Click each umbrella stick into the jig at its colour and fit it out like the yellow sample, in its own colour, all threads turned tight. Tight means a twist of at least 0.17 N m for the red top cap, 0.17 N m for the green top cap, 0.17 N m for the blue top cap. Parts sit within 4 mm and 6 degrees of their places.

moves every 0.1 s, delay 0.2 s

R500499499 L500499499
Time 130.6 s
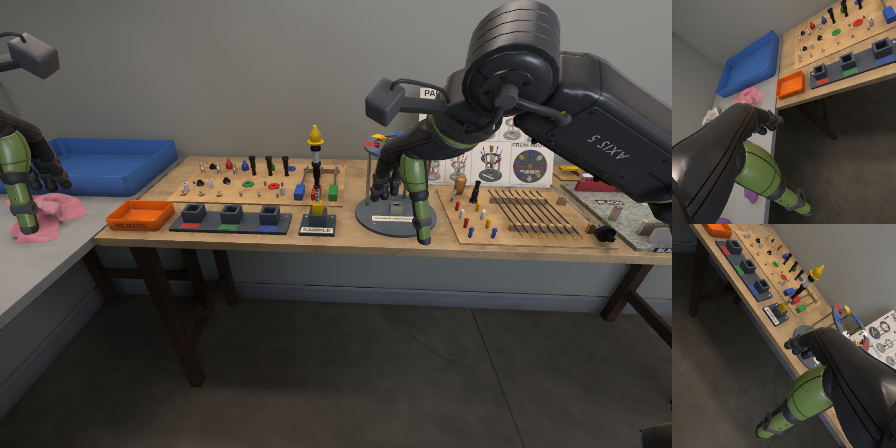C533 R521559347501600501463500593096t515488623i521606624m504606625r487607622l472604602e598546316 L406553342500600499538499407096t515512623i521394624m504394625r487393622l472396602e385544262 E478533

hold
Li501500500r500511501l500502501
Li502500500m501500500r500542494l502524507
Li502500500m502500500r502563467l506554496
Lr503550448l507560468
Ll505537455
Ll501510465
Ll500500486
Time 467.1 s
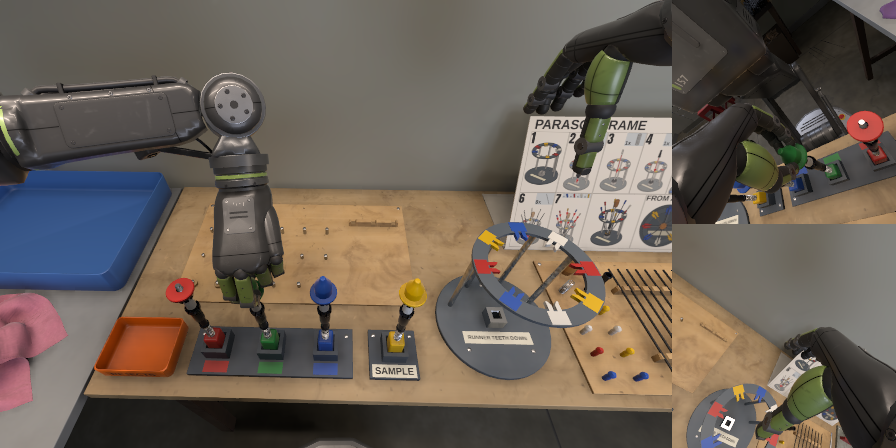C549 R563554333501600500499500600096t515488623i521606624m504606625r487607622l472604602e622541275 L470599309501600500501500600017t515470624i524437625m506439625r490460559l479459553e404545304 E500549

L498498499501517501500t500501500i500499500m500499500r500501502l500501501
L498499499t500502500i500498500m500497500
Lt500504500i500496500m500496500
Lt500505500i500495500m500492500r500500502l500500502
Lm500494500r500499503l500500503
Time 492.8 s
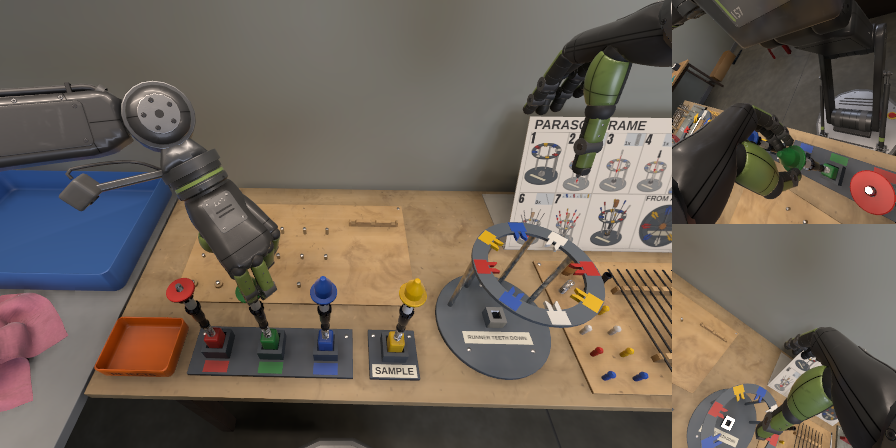C549 R563554333501600500499500600096t515488623i521606624m504606625r487607622l472604602e623541275 L468599309500600500427500568031t515478624i523432625m506433625r490459558l478458552e390540292 E500549

Lr500500502l500500502
Lr500500502l500500502
Lt499496500i500505500m500504500r500500503l501501503
L499499498500499500500
L498498498499498500500t500496500i500505500m500504500
Lt500496500i500505500m500504500
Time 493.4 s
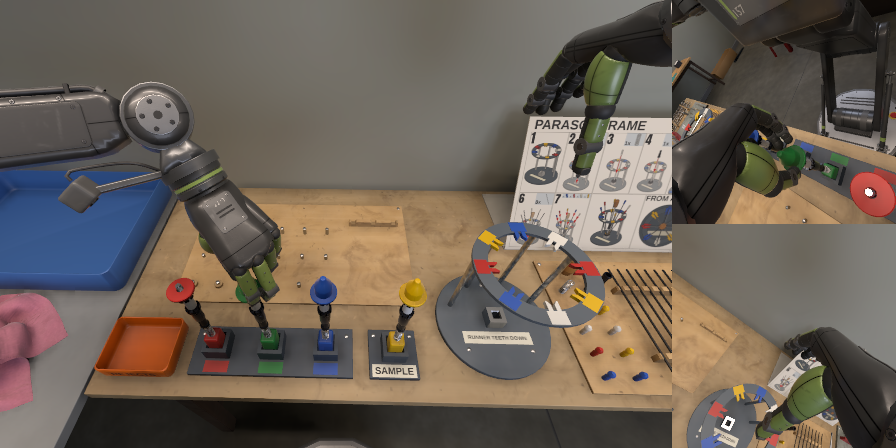C549 R563554333501600500499500600096t515488623i521606624m504606625r487607622l472604602e623541275 L469599309500600500427500568029t515475624i524431625m506431625r490460565l479460559e390540292 E500549

L499499499500501500500t500496500i500505500m500504500e502496501
Lt500501500i500505500m500504500
L500499499500499500500i500505500m500499500
L500500499500498500500t501495499i500502499m500502499
Lt502482495i499505497m500506497r500500498l500500498
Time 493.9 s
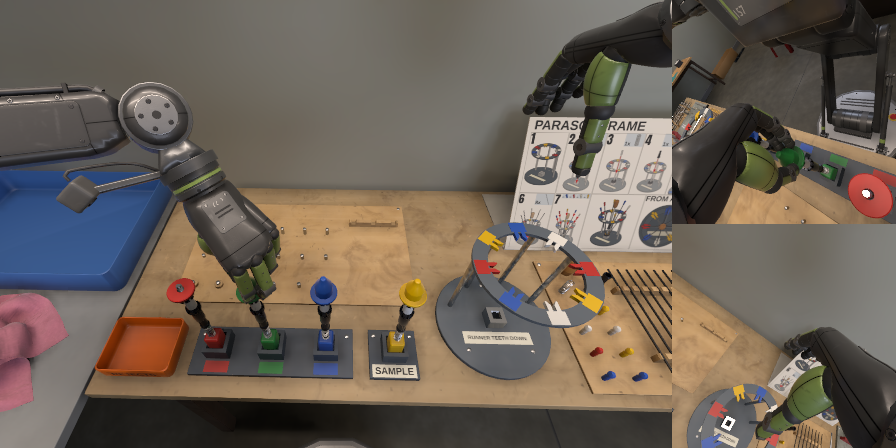C549 R563555333501600500499500600096t515488623i521606624m504606625r487607622l472604602e623541275 L468599309500600499426501567020t515472625i524439626m506436625r490460566l479461560e390539292 E500549

Lt502477493i498508497m500509497r500500497
Lt502480494r500500497l501500497
Lt501485496i499507498m499507498
L500499500501501500500t500495499i500503499m500503499r500500501l500500501
L500499500500502500500t500501500i500499500m500499500
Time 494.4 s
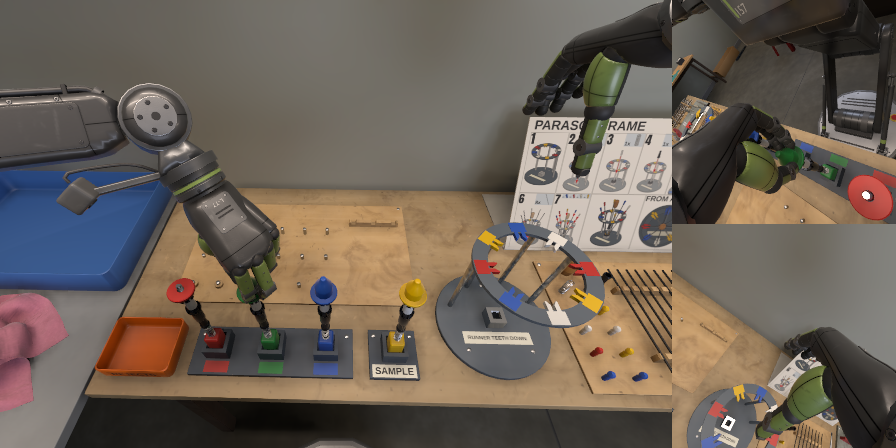C549 R563555333501600500499500600096t515488623i521606624m504606625r487607622l472604602e623541275 L468599309500600499425501566016t515469624i523440625m507436625r490460563l479461557e389539291 E500549

L500499500500497500500t500503500i500497500m500497500
L500499500500492500500t500505500i500495500m500495500
L500499499500492500500
L499499498500495500500t500502500m500499500
Li500496500m500500499r500500501
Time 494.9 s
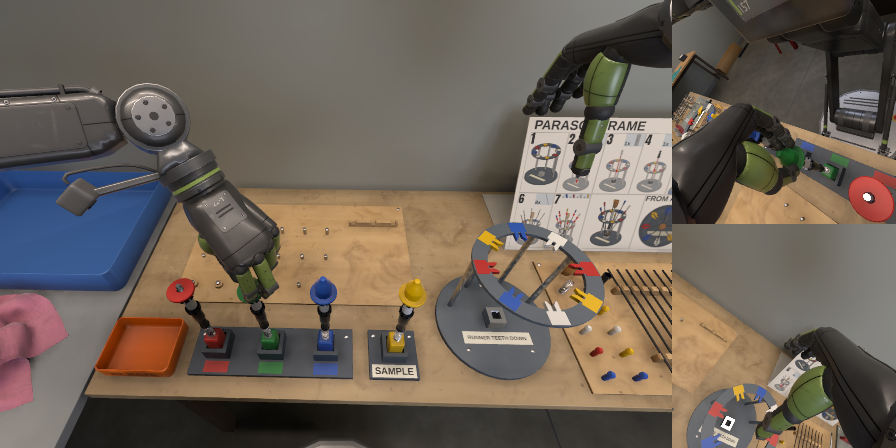C549 R563555333501600500499500600096t515488623i521606624m504606625r487607622l472604602e623541275 L468599309500600499422501563023t515473624i524437625m506433625r490460564l479461558e389539291 E500549

Lt500501500m500499500l500500501
Li500497500m500499500r500500501
Lr500500501
Lt500495500i500505500m500504500
L501500500501499500500
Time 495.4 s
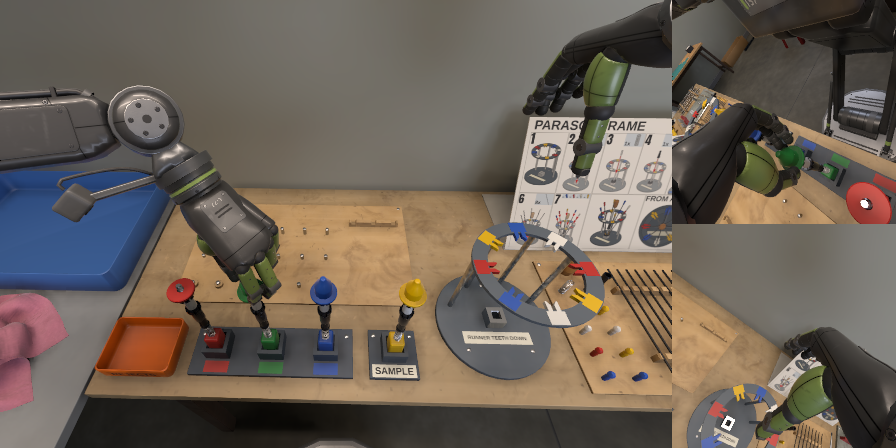C549 R563555333501600500499500600096t515488623i521606624m504606625r487607622l472604602e623541275 L468599309500600499419501559030t515476624i524431625m506430625r490460565l479461559e388539290 E500549

L502500500501498500500i500505500m500504500
Lt500496500i500505500m500504500
L500499499500501500500t500501500i500505500m500504500
L500499499500500500500i500503500m500499500
Lt501490497i499504498m500503498r500500499
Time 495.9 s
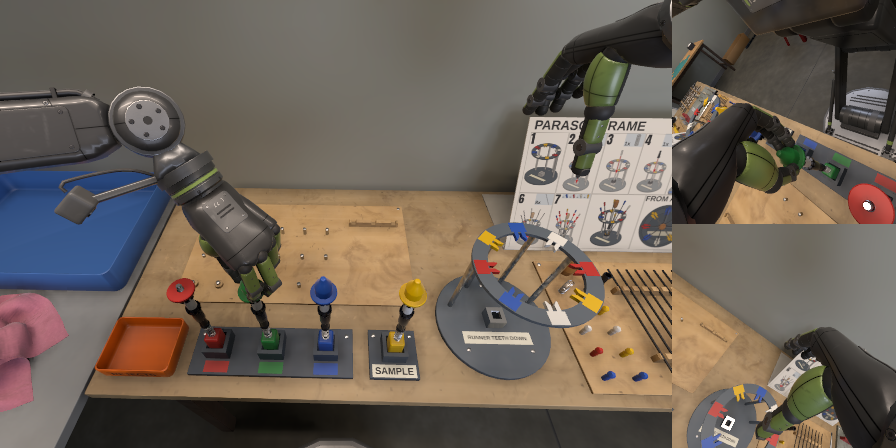C549 R563555333501600500499500600096t515488623i521606624m504606625r487607622l472604602e623541275 L469599309500600500419500558020t515471625i524437626m506435625r490460566l479461559e388539290 E500549

L499500500501499500500t502478493i498508497m500508496r500500497l500500497
Lt502477493i498509497m499509497l501500497
Lt501481494r500500497
Lr500500497l501499498
Lt502480493i498511496m500510496l500500498
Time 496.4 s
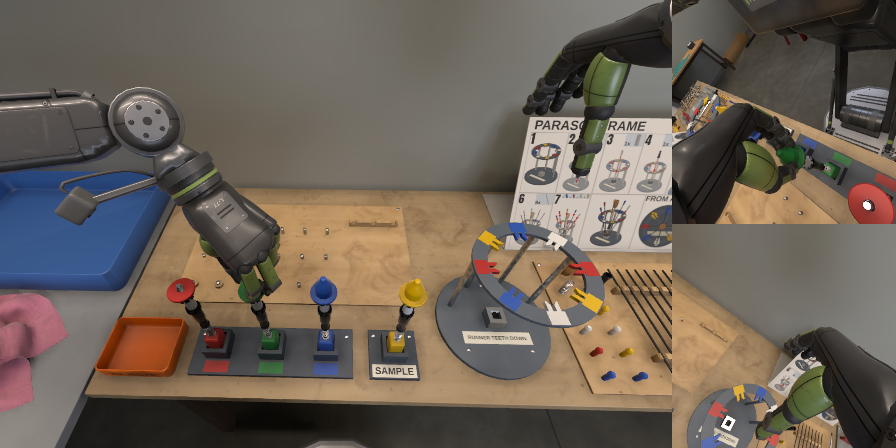C549 R563555333501600500499500600096t515488623i521606624m504606625r487607622l472604602e623541275 L469599309500600500418500558017t515469624i524438625m506436625r490460563l479461557e388539290 E500549

L500499499500507500500t502478493i498512496m500511496r500500497l500500498
L500500499500514500500t503477492r500500497l500500498
L500500499500518500500l500499498e514499513
L500500499500519500500t501475490i497513495m500511495r500499498l500499498
L500500498500518501500t499472488i497515494m500512494l500499498
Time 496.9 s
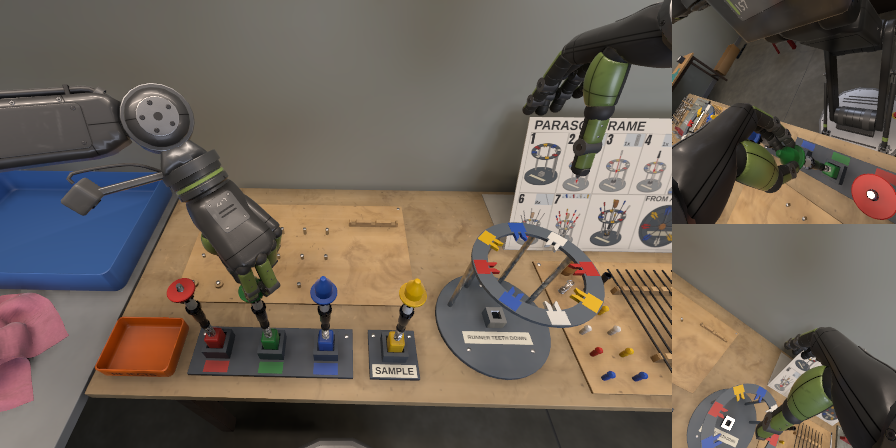C549 R563555333501600500499500600096t515488623i521606624m504606625r487607622l472604602e623541275 L469599309500600500427500568016t517469624i524438625m506437625r490460559l479460554e390540292 E500549

L500500498500516501500t498471488i497516494r499499499
L500500499500513500500t496472488m500511495r499499499l500499499
L499500499500510500500
L499500499500507500500
L499500499500504500500t493473488r500499499
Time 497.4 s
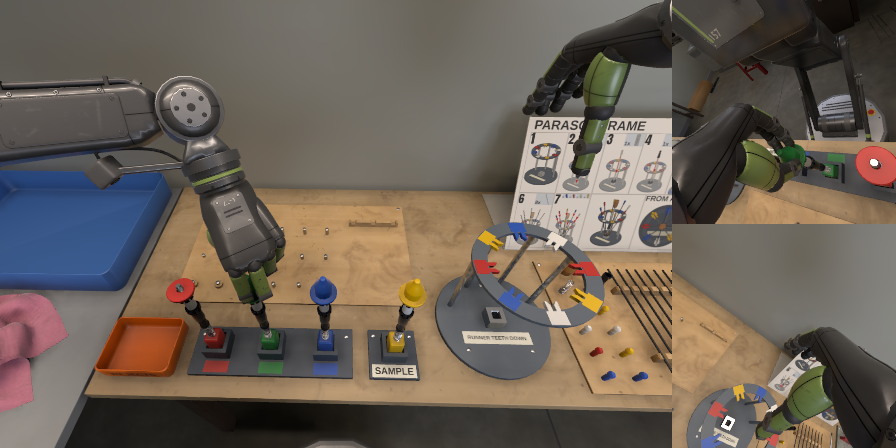C549 R563555333501600500499500600096t515488623i521606624m504606625r487607622l472604602e623541275 L469599309500600500449500586015t521468624i523438626m505438624r490459557l478459551e396540297 E500549

L500500499500502500500
L500500499500502500500
L499500499500502500500t491474488r500499499
hold
Lt490474489
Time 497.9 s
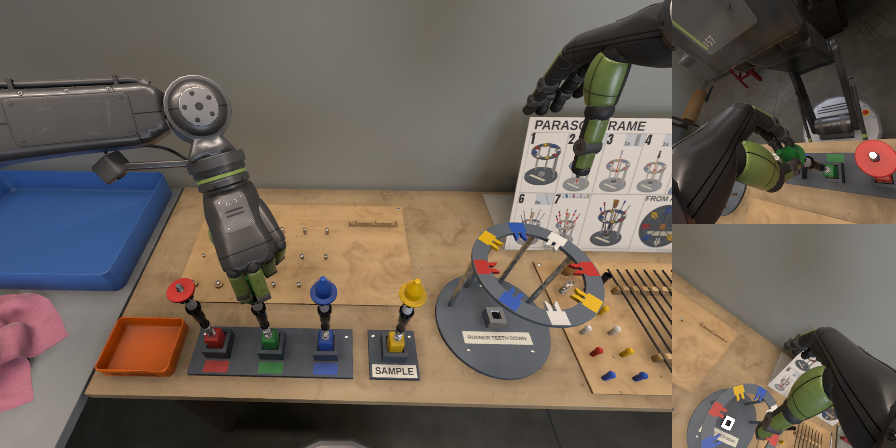C549 R563555333501600500499500600096t515488623i521606624m504606625r487607622l472604602e623541275 L469599309500600500454500589014t521467623i523438625m505438624r490458556l478458551e397540299 E500549

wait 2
L500499499500503500500t489474488
L500499499500505500500
L500500499500504500500t488473488
L500500499500503500500e504497502
L499500499500503500500t487474488
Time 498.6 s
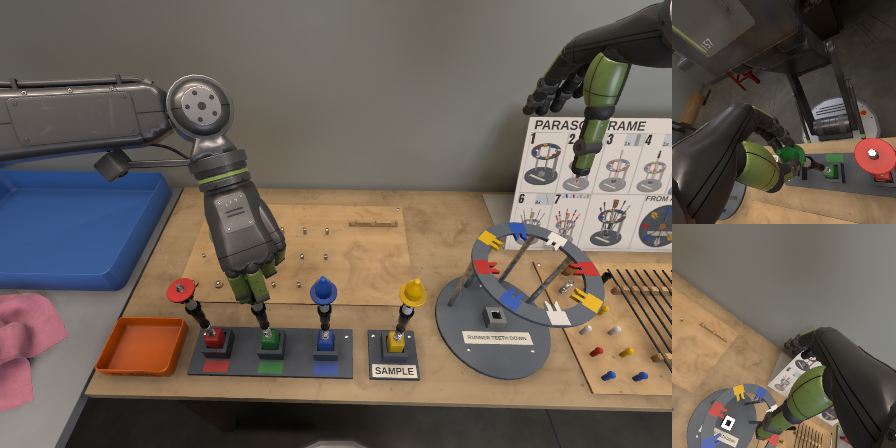C549 R563555333501600500499500600096t515488623i521606624m504606625r487607622l472604602e623541275 L469599309500600499456500590015t520468623i523438625m505438624r490457556l478458551e398541299 E500549

L499500499500503500500
L500499499500503500500
hold
hold
hold
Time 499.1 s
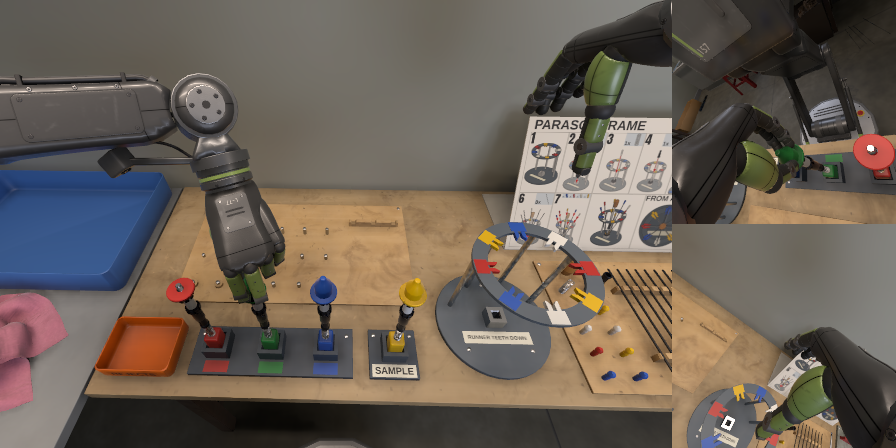C549 R563554333501600500499500600096t515488623i521606624m504606625r487607622l472604602e623541275 L469599309500600499460500592015t517468623i523438625m505437624r490457556l478458551e399540300 E500549

L500500499500504500500
L500499499500508500500
L500499499500508500500t490474489i498516494m501514494
L500499499501505500500
L500499499501503500500
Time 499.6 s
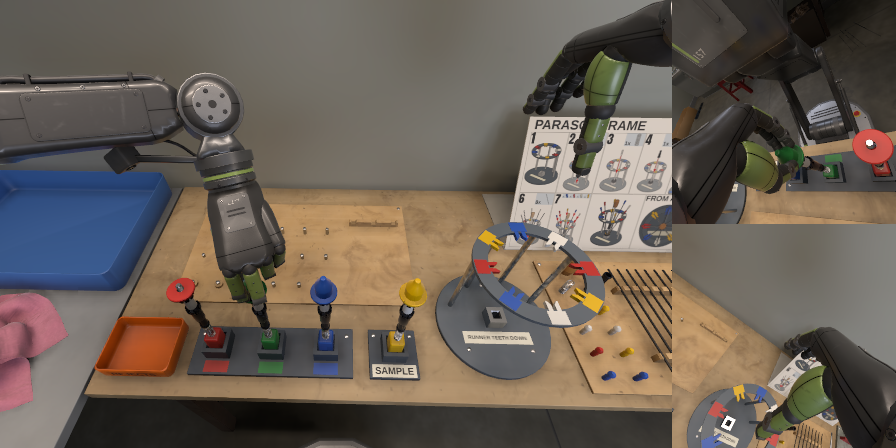C549 R563554333501600500499500600096t515488623i521606624m504606625r487607622l472604602e623541275 L469599309500600499466501594015t516468623i523438625m505437624r490457556l478458551e400540300 E500549

L500499499500503500500
hold
hold
L499499498500493500500
L500499498500485500500i498514494
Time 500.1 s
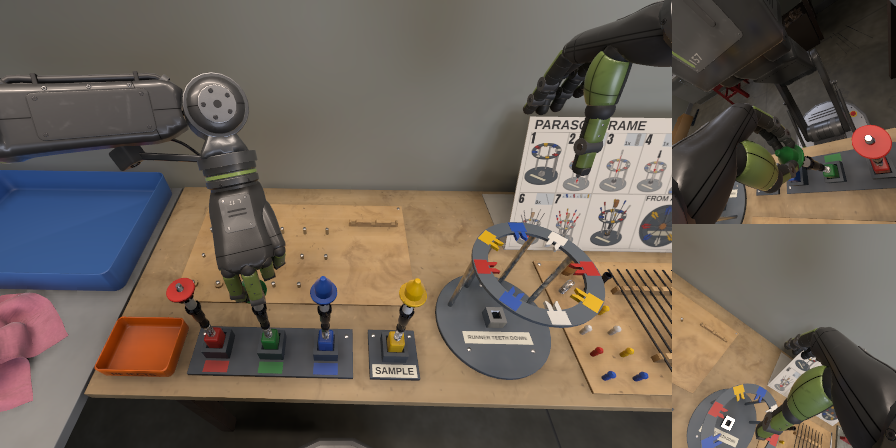C549 R563554333501600500499500600096t515488623i521606624m504606625r487607622l472604602e623541275 L469599309500600500470500595015t515468624i524439625m505437624r490457556l478458551e401540301 E500549

L500499498500482500500e489496491
L500499498500483500500i498512495
L500499499500486500500
L500499499500490500500t498474489i497509496
L501499499500495500500
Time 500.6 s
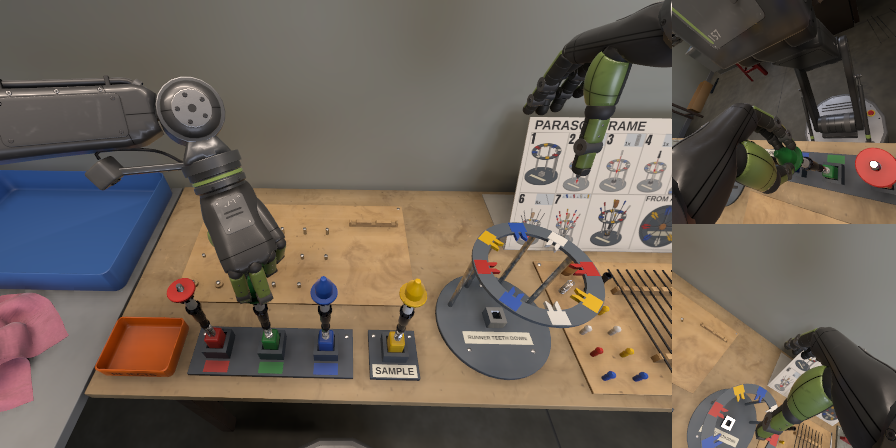C549 R563554333501600500499500600096t515488623i521606624m504606625r487607622l472604602e623541275 L469599309500600499445500584014t509468623i525442624m506435625r490457556l478458551e396539297 E500549

hold
L501498500501500500500t502474490i498509497m500517493
hold
L500499499
Lt503474490
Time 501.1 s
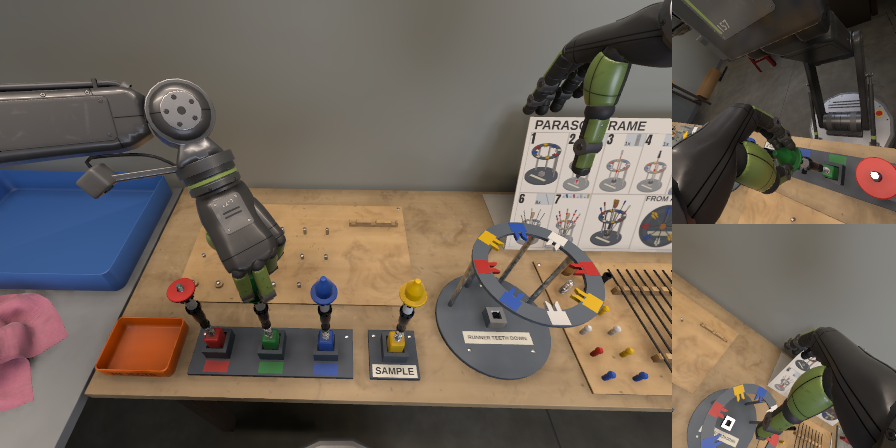C549 R563555333501600500499500600096t515488623i521606624m504606625r487607622l472604602e623541275 L469599309500600500439500579014t508468623i524442624m506434625r490457556l478458551e394539296 E500549

L498498498
L496498496t504474490
L497498497500501500500
Lt503480493i498507498m500513495
Lt500493498i499502499m500505498
L499499499500499500500t499501500i500499500m500499500
L499499499500500500500t499503500i500497500m500497500
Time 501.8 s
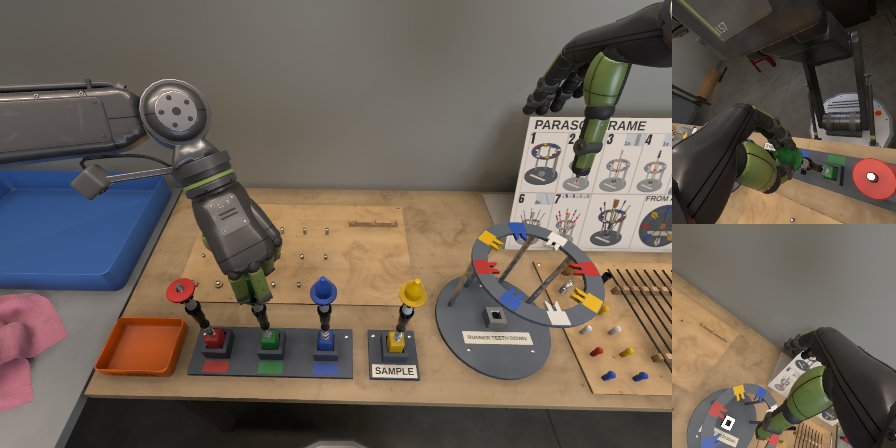C549 R563555333501600500499500600096t515488623i521606624m504606625r487607622l472604602e623541275 L469599308500600500439500580015t510468623i524442624m506434625r490457556l478458551e393539295 E500549

L499499499500502500500t500505500i500495500m500495500
L500499499t503508500i500489500m500493500r500502504l500502504
Lt504506501m500496500r500501503l500501503
Lt504503501i500494501m500501500r500502506l501502506
Lr500501504l500500503
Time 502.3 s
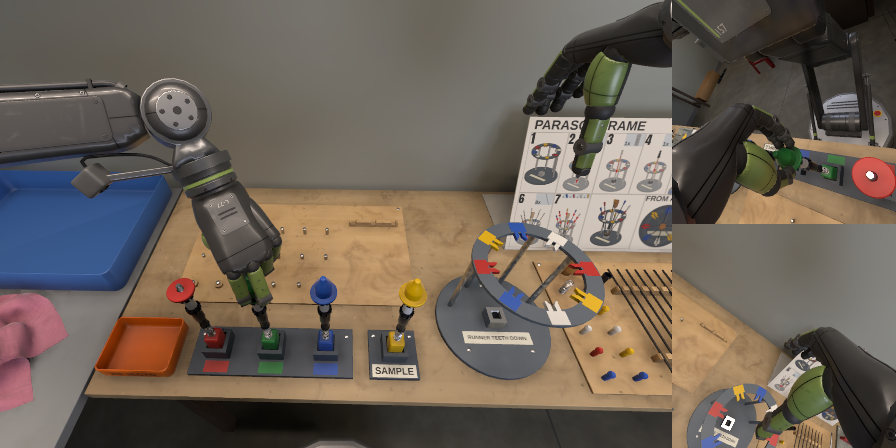C549 R563555333501600500499500600096t515488623i521606624m504606625r487607622l472604602e623541275 L468599308500600500440500580027t510474624i524436624m506428625r490458557l478459552e393540295 E500549

L499497498t502502500i500497501m500499500l500500503
L499486499m500498500r500500502l500500502
L499475499t501502500r500500502
L499475499500498499500r500500502e498489495
L496481500501494499500r500500502l501500501
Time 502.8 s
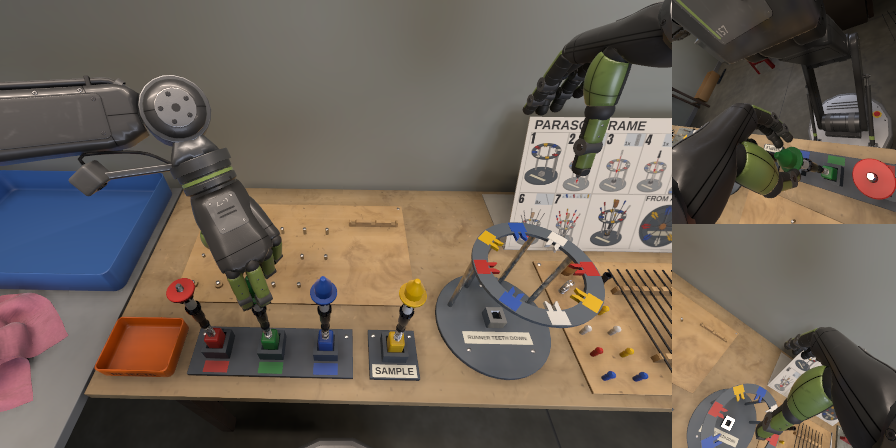C549 R563555333501600500499500600096t515488623i521606624m504606625r487607622l472604602e623541275 L468596308500600500440500580036t514479624i524428626m506427625r490460563l478460558e393539295 E500549

L490487504502489498500r500500502
L485492506502485497500
L482495507503483497500
L481496508504483497500
L481497508504483497500
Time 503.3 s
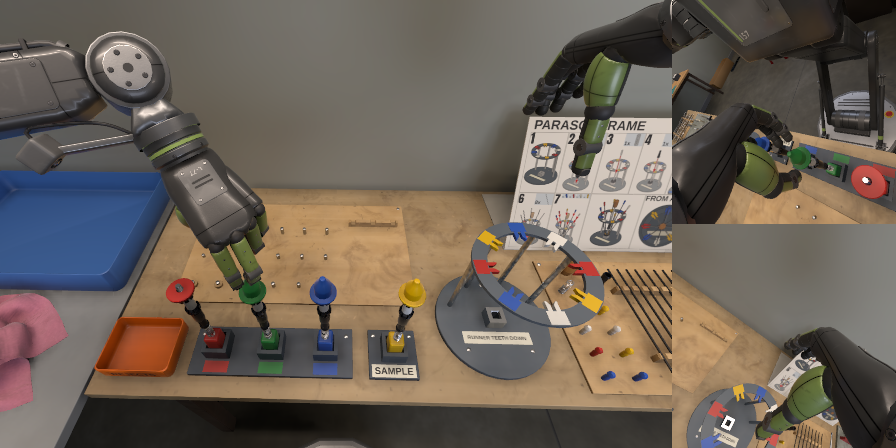C549 R563555333501600500499500600096t515488623i521606624m504606625r487607622l472604602e622541275 L465588310503600502429501571037t515480624i524427626m506427625r490460566l479460559e387536288 E500549

L483500508504482497500e483504476
L485503508504482498500
L486505508504483498500
L489507508503483499500
L491511508503482499500
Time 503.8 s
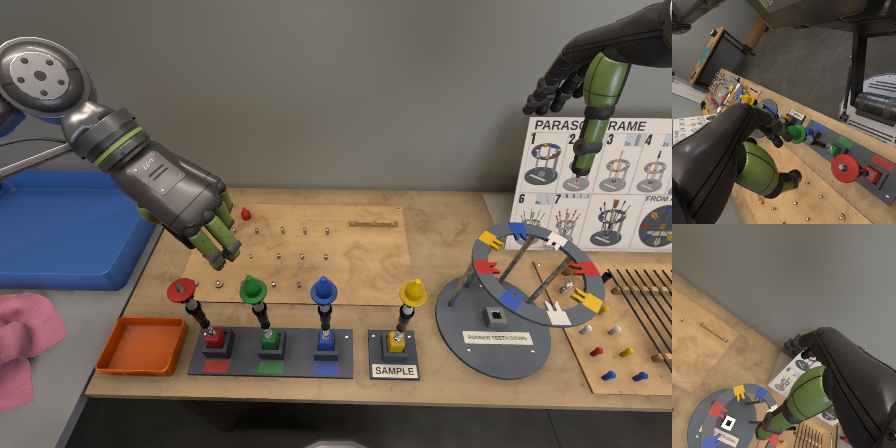C549 R563555333501600500499500600096t515488623i521606624m504606625r487607622l472604602e623541275 L456587315506599511410501544037t515480625i524427626m506427625r490460566l479460559e377539275 E500549

L494514510504482499500
L497517513503482499500
L500521517502482500500
L502524521501482500500e503500507
L504526526500482500500e507497514
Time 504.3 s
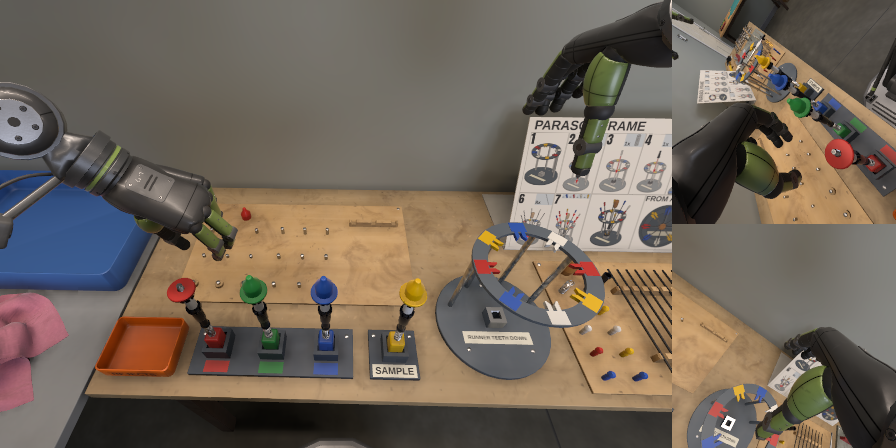C549 R563555333501600500499500600096t515488623i521606624m504606625r487607622l472604602e623541275 L452594321503598518401501512037t515480625i524427626m506427625r490460566l479460559e373543268 E500549

L504526531500482500500
L502526535499482500500
L500524539498482500500
L498524543498482499500
L497522546497482499500e520501528
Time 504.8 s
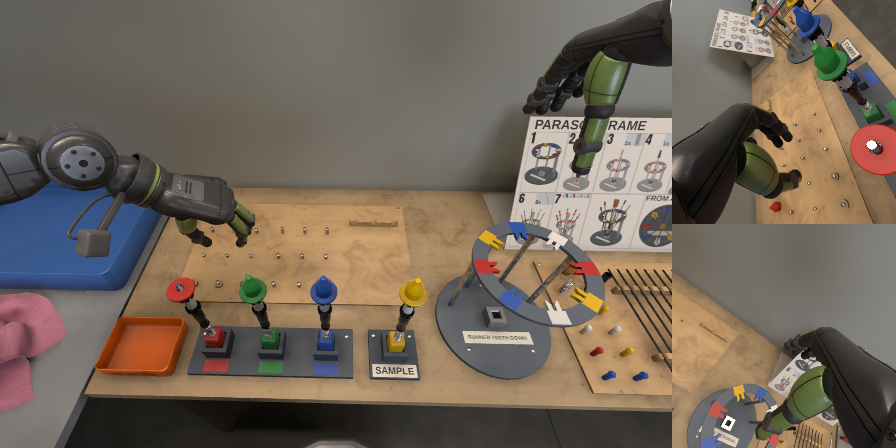C549 R563554333501600500499500600096t515488623i521606624m504606625r487607622l472604602e623541275 L452608337497599517402500478037t515480625i524427626m506427625r490460566l479460559e377543276 E500549

L495520547497482499500e522502528
L493519548497482498500e522507526
L490519548497482498500
L488518548497483498500
L488519547498483497500
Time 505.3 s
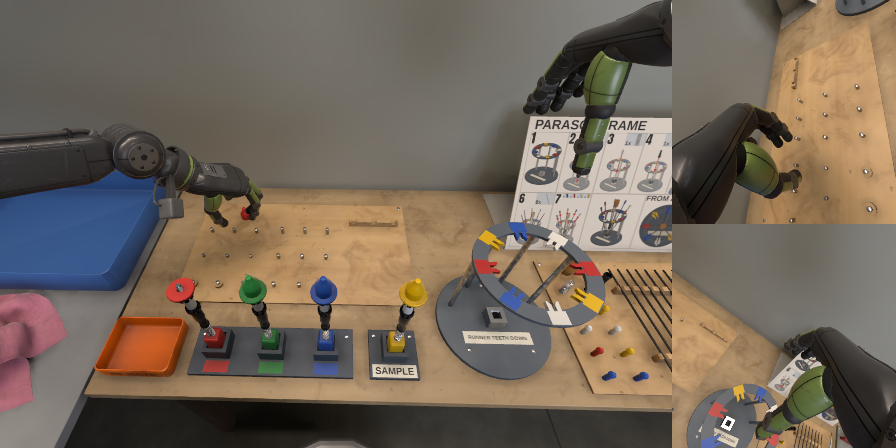C549 R563554333501600500499500600096t515488623i521606624m504606625r487607622l472604602e623541275 L450621361494599508415500447037t515480625i524427626m506427625r490460566l479460559e388546291 E500549

L487521546498482497500
L486524543498482497500e530522521
L487528538498483497500
L491530526499486498500
L495529513500490499500
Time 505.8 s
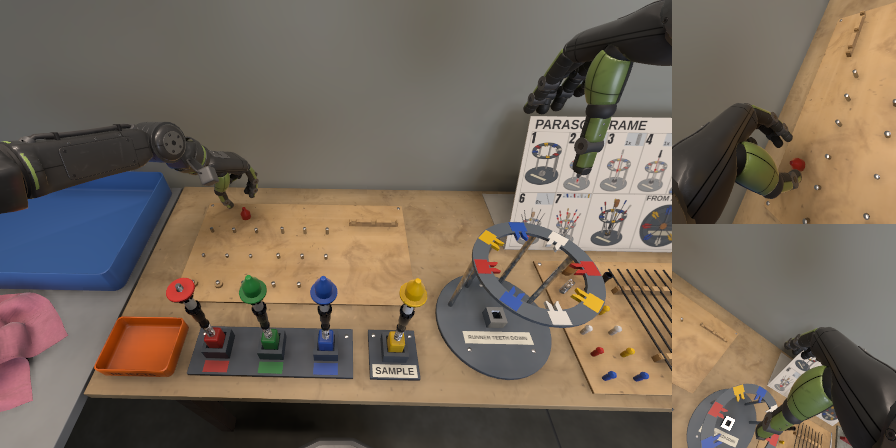C549 R563554333501600500499500600096t515488623i521606624m504606625r487607622l472604602e623541275 L443633386498600501437499423037t515480625i524427626m506427625r490460566l479460559e401557303 E500549

L497517505501495499500
hold
hold
hold
L500506499t500496500i500504500m500504500
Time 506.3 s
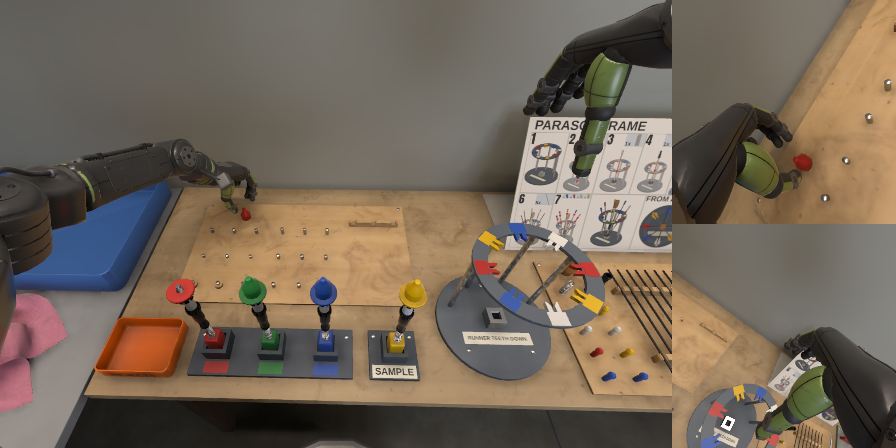C549 R563555332501600500499500600096t515488623i521606624m504606625r487607622l472604602e623541274 L440645393500600500449500414037t515480625i524427626m506427625r490460566l479460559e409567306 E500549

L500513499t501495499i499504499m500502499
L500516498t500497500m500503500
L500514499500500500500t500495499i499503499r500500499
L499515498t500501500i500499500m500499500r500501500
L499513498t500496499i500502500m500502499r500500499
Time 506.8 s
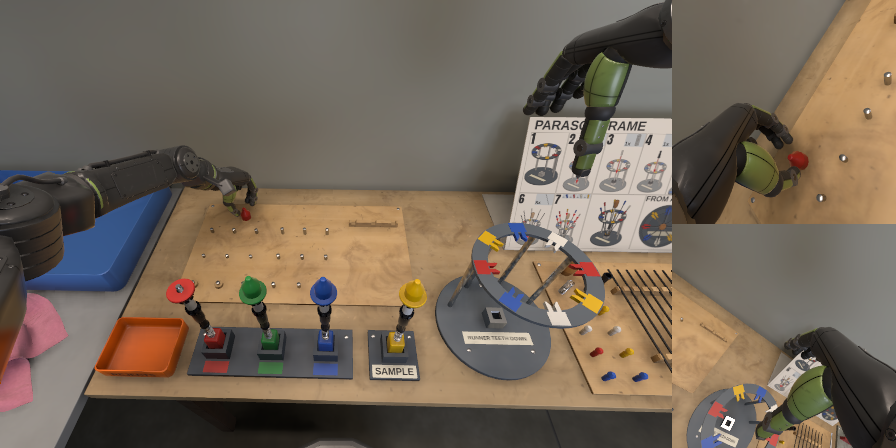C549 R563555333501600500499500600096t515488623i521606624m504606625r487607622l472604602e623541274 L440649393500600500449500414030t515476624i523431625m506429625r490460566l479460559e411570306 E500549

L500508498500500501500t500498500i501503500m500505500r500500501
L500503499i500503501m500504501
L500500499500499500500t500498501i500503501m500504501
Lt500497500i500504500m500505500
L499501498t500497500i500505500m500505500
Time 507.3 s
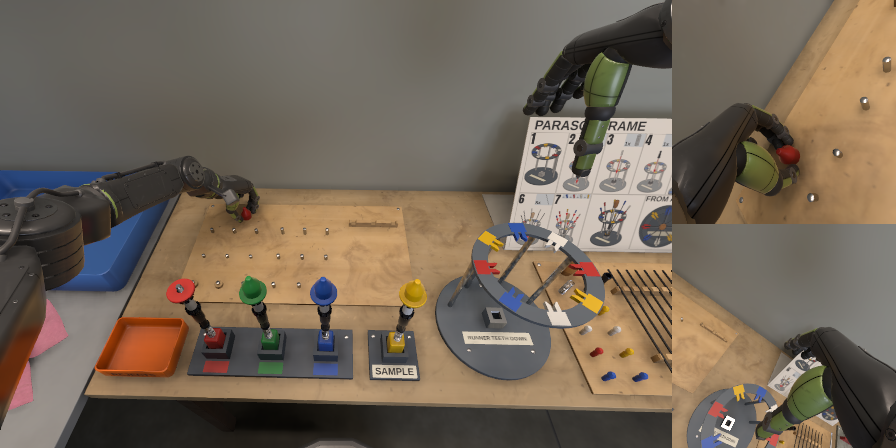C549 R563555332501600500499500600096t515488623i521606624m504606625r487607622l472604602e623541274 L440655393499600500449499414023t515472624i524434625m506434625r490460566l479460559e414575307 E500549

L499501498500501500500t500499500i500506500m500505500
Lt500497499i500502499m500501499r500500499
Lt501491498i499503498m500502498r500500498l500500499
Lt501485496i499505498m500504497r500500497l500500497
Li499506498m500506498r500500497
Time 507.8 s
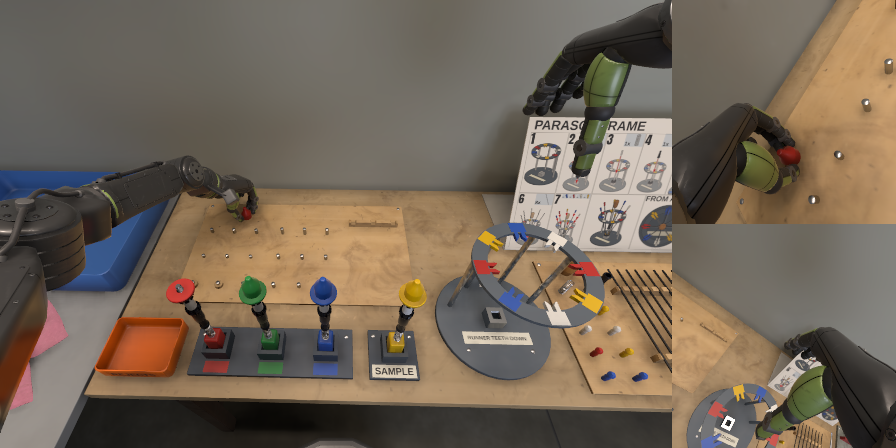C549 R563555333501600500499500600096t515488623i521606624m504606625r487607622l472604602e623541275 L440655394500600500449500414019t515472624i524438626m506438626r490460566l479460559e414575307 E500549

L500499498t501486496i499507498r500500497l501500498
L499489495499502499500r500500497l501499498
L499477491498505498500r500500497l501499498
L497467480498509496500t501489497r500500497l500500498e473478492
L497465467497513495500t501492498i499505499m499504499r500500497l500500498e465476485
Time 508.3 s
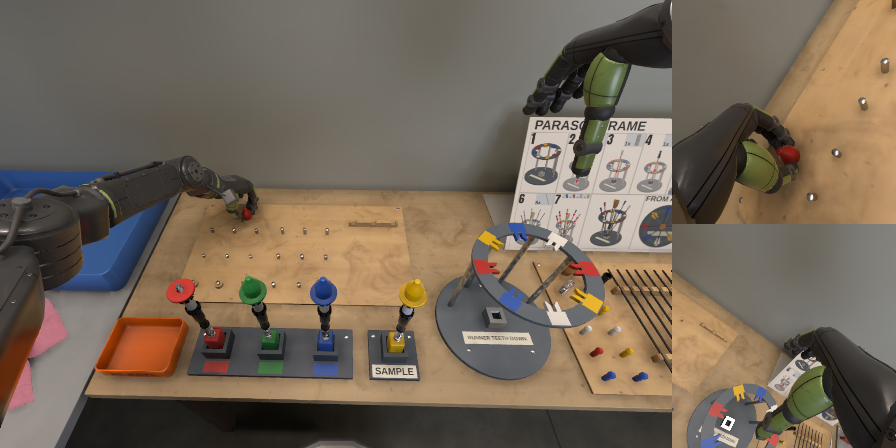C549 R563555333501600500499500600096t515488623i521606624m504606625r487607622l472604602e623541274 L440654392500600499448499415017t515470624i524437625m507438625r490460562l479460556e412574306 E500549

L495466460496516495500t501491498i499506499l500500498e465481481
L495468458495517495500t501489497m500505498r500499498l500499498
L495469457496516496500t501488497i499507498
L496470456497515498500t501487496i499508497m500506497l500499499
L498470456499512500500r499499499l500499499e473482474
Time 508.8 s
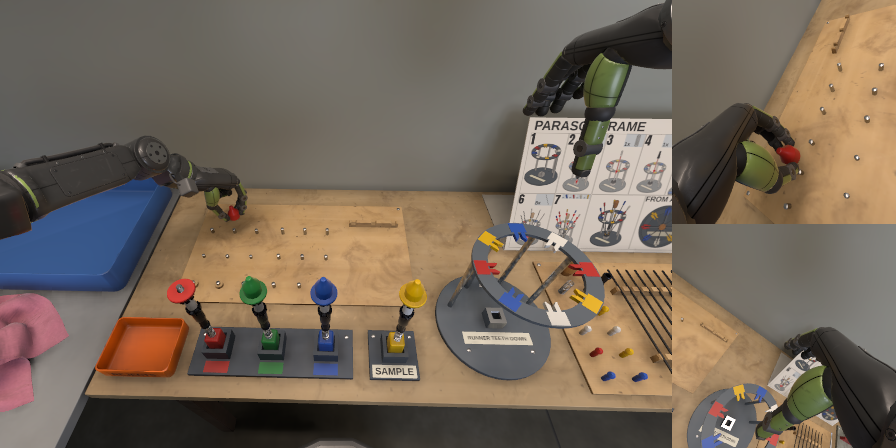C549 R563555332501600500499500600096t515488623i521606624m504606625r487607622l472604602e623541274 L439637377507599493429500429017t515470624i524437626m506439625r490460558l479459552e395563298 E500549

L500469455501509501500i499507498e474480472
Re499498500 L502469454502506502500e475481469
L504469456503504502500m500505498r500498499e478482468
L506470455502503502500
L508468456502501502500
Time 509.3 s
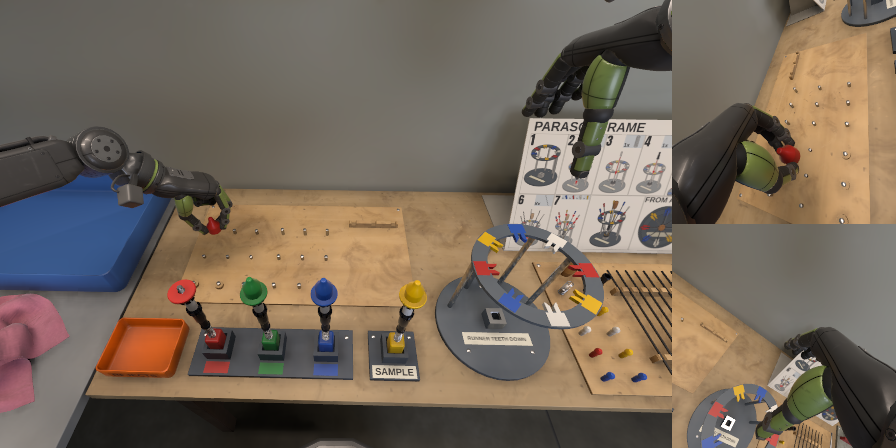C549 R563555333501600500499500600096t515488623i521606624m504606625r487607622l472604602e623541274 L438621354505600492417500444016t515470624i524437625m506439625r490459557l478458551e380554282 E500549

L508470456502500502500
L509470457502500501500
L509470457502501501500
L509471458502501501500
L507478464501500501500
